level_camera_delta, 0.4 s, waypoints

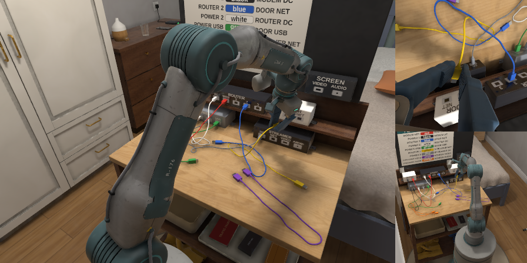R 246 503 772, -3 96 28, -46 -26 85, 14. Base. Camera 645, -3 56 83, 100 5 0

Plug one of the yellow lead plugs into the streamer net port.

R494565535502444501493 B500500500
